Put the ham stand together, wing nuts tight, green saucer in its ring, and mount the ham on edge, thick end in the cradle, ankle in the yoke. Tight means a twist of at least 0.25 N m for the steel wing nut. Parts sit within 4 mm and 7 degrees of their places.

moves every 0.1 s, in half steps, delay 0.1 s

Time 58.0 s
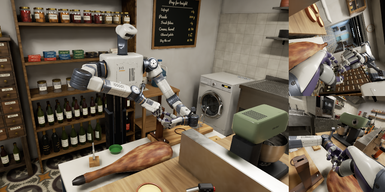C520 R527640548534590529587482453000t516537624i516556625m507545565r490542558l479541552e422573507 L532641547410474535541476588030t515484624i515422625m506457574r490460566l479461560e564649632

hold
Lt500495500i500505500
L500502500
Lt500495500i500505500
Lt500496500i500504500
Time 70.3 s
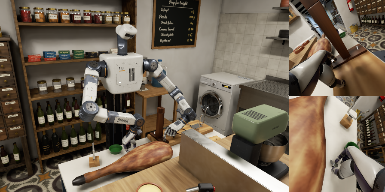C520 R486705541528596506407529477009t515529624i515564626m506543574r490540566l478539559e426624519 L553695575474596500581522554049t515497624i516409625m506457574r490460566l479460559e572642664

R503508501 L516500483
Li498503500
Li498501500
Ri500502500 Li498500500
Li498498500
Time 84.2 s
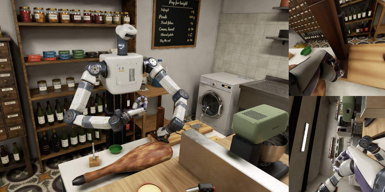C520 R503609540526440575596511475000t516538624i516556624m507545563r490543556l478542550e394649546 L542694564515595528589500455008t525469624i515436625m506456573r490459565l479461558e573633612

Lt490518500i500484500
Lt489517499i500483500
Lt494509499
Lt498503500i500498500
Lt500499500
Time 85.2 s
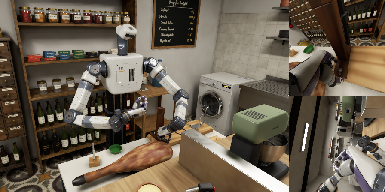C520 R503609540526440575596511475000t516538624i516556624m507545563r490543556l478542550e394649546 L542692564513595530592500462035t515488624i515418625m506456574r490460566l478461559e574632613

L494450483500496504500e516470486
L492436479502490510500e518466487
L494428478504480518500e516476497
L495430480505474524500
L496432482503472525500
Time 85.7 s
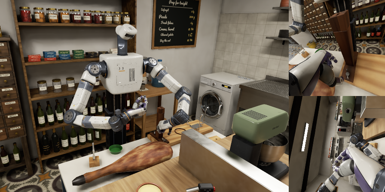C520 R503609540526440575596511475000t516538624i516556624m507545563r490543556l478542550e394648546 L540676559500595532596509473035t515488624i515418625m506456574r490460566l478461559e577627611

L494434483504472527500
L494434483506472526500
L495434480506472526500
L493434481504474527500
L492438484504474527500
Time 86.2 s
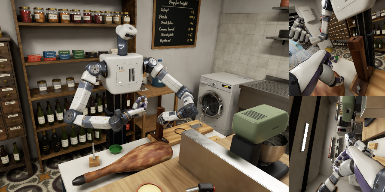C520 R503609540526440575596511475000t516538624i516556624m507545563r490543556l478542550e393649546 L537657554469590531594533499035t515488624i515418625m506456574r490460566l478461559e580626615

L491440486506472526500
L490440487506472526500e509502524
L488442488503472525500e507504525
L485444487503472525500e498518529
L483446488504472527500
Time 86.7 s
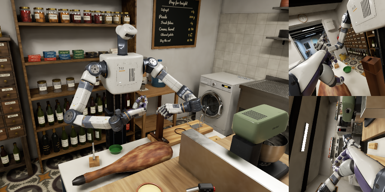C520 R503609540526440575596511475000t516538624i516556624m507545563r490543556l478542550e393648546 L533640550441578523581554523035t515488624i515418625m506456574r490460566l478461559e582627620

L482448491506472526500
L481448492506472526500
L480450494504472527500
L476452496504472527500
L473452495504472527500
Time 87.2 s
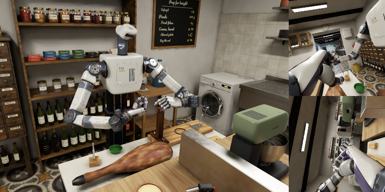C520 R503609540526440575596511475000t516538624i516556624m507545563r490543556l478542550e393648546 L527625547420560507557570544035t515488624i515418625m506456574r490460566l478461559e581632629

L475454494504472527500
L475454494504472527500e494518538
L473454495504472527500e491516537
L471454496504472527500
L471454496504472527500
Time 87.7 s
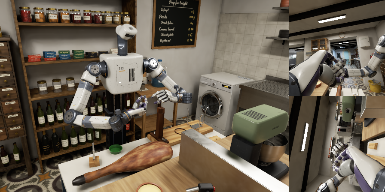C520 R503609540526440575596511475000t516538624i516556624m507545563r490543556l478542550e393648546 L519611544409539487525578558035t515488624i515418625m506456574r490460566l478461559e578637639

L477462498504476522500
L488480499
hold
R502500499
hold
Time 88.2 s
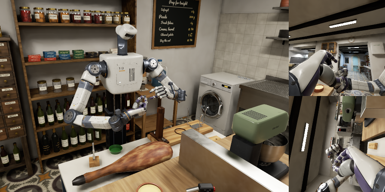C520 R503609540526440575596511475000t516538624i516556624m507545563r490543556l478542550e394648546 L516605543407528475507579562035t515488624i515418625m506456574r490460566l478461559e576640644

L498500501
hold
hold
hold
L491506491498508505500t500498500i500502500
L482510484496516511500t501494500i501507500m500500499r500499499l501500499
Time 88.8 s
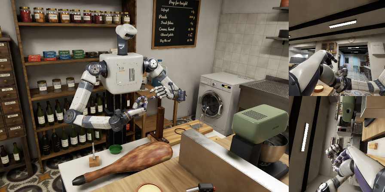C520 R503609540526440575596511475000t516538624i516556624m507545563r490543556l478542550e394648546 L515605544407528475507579561035t515488624i515418625m506456574r490460566l478461559e576640644

L478512482495520513500t500498500i500503500m501500500r499500500l501500500
L479512483496518511500t500501500i500499500m500500501
L481508489497512508500m500500501r500500501
L485504496
L488502499
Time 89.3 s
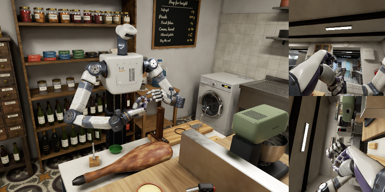C520 R503609539526440575596511475000t516538624i516556624m507545563r490543556l478542550e394648546 L510607540402518489508581557032t515486624i515421625m506457575r490460566l479461559e568646634

L488502499
L493502499
hold
L500500500
hold
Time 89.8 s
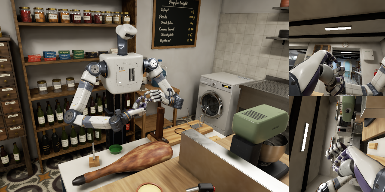C520 R503609540526440575596511475000t516538624i516556624m507545563r490543556l478542550e394648546 L508608540402517489508582557033t515486624i515420625m506456575r490460566l479461559e567647633

Lt500493500i500506500
L500500500498498496500t500497500i500502500
Rt501513496 L500498500497496495500t501490499i501509499m500500498r500500499l500500499
L501498502498496496500t500496500i500505500m500500499r499500500l500501500
Le506496504
Lm500500501
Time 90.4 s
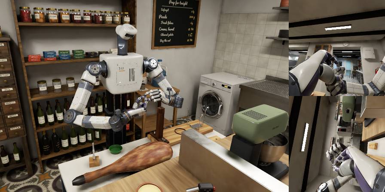C520 R503609540526440575596511475000t515538624i516556624m507545563r490543556l478542550e394648546 L508607540403520486509582557023t515480624i515427625m506457573r490460566l479461559e567647634

Lt501490498i501510498m500500498r500500498l500499498
Lt502482496i502518496m500500497r501500497l501500497
Lt502480495i502519495m500500497l501500497
Lt502478495i503520495m500500497r500500497l501499497
Lm500500497r500500497l501499498
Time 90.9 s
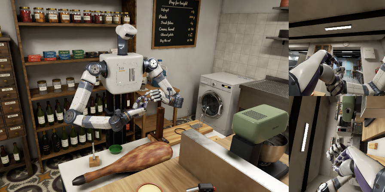C520 R503609540526440575596511475000t515538624i516556625m507545563r490543556l478542550e394648546 L508607540403520486509582557021t515478624i515429625m506457570r490460563l479461556e568646634

Lm500500497r500500497l500500498
Li502521494m500500497r500500497l500500498
Rt501509497i501492498
Rt500503499i500497499 Lm500500497r500499498l500499498
Rt500499500i500501500
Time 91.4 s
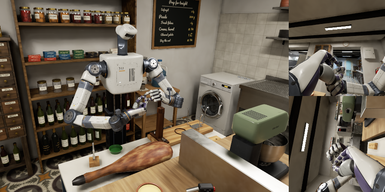C520 R503609540526440575596511475000t515538624i516557625m507545563r490543556l478542550e394648546 L508607540403520486509582557020t515478624i516429625m506456566r490460559l479460553e568646634

Rt500497500i500503500
Rt500495500i499505500 Lm500499498r499499499l500499499
Rt500491500i499509500m500499505r500500503l501498504
Rt500493500i499506500m500499504r500499503l501497504
Rm500499507r500498507l500499504 Lm500499500r500499499
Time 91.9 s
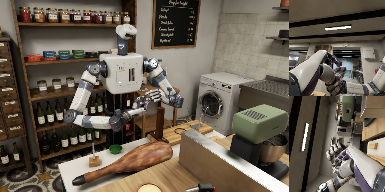C520 R503609540526440575596511475009t515530624i515564625m507544565r490542557l478541553e394648546 L508607540403520486509582557021t515478624i516429625m506455563r490459557l478459551e568646634

Rm500500504r500499503l500500502
Rm500501504r500500502l500500502
R499502498m500501503r500500502
R498506492r500500503l500500502
R496510486m499500502r500500502l501500502
